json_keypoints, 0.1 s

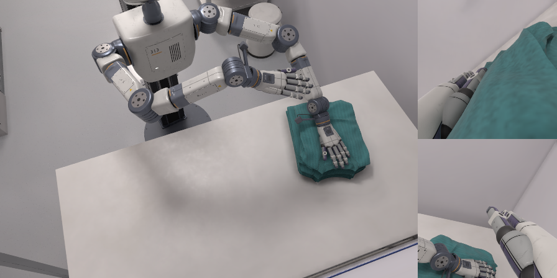R 542 262 384, -2 39 -92, 55 77 31, 30, tips 55 104 74, 27 144 97, 5 154 102, -18 145 97, -40 123 85. L 736 442 9, 40 -5 -92, -91 14 -40, 30, tips 56 -104 74, 27 -144 96, 4 -154 101, -18 -147 95, -40 -125 82. Base. Camera 1057 -245 1333, -43 18 -89, 46 89 -4
{"right": {"points": [544.4, 214.9, 495.0, 528.1, 242.4, 376.7, 555.5, 280.7, 392.2], "thumb": [55.4, 104.1, 74.0], "index": [26.9, 143.5, 96.6], "middle": [4.6, 153.7, 101.6], "ring": [-17.6, 145.3, 97.4], "little": [-40.2, 122.8, 85.3]}, "left": {"points": [688.9, 448.3, 119.1, 713.7, 445.6, -1.0, 759.1, 438.6, 19.1], "thumb": [55.5, -104.1, 74.3], "index": [26.9, -144.3, 96.0], "middle": [4.4, -154.3, 100.8], "ring": [-17.7, -146.9, 94.8], "little": [-40.1, -125.4, 82.2]}, "base": [0.0, 0.0, 0.000]}

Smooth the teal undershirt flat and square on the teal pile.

{"right": {"points": [547.8, 216.3, 493.3, 531.3, 243.9, 375.1, 558.5, 281.7, 390.3], "thumb": [55.7, 103.7, 74.2], "index": [26.4, 142.8, 97.3], "middle": [4.8, 153.2, 102.2], "ring": [-17.5, 145.3, 97.5], "little": [-40.2, 122.8, 85.2]}, "left": {"points": [691.9, 448.9, 103.3, 713.9, 445.5, -17.1, 757.9, 438.5, 0.8], "thumb": [51.8, -105.9, 74.4], "index": [26.9, -143.9, 96.5], "middle": [4.3, -153.5, 102.0], "ring": [-17.8, -143.7, 98.2], "little": [-40.1, -122.1, 86.6]}}
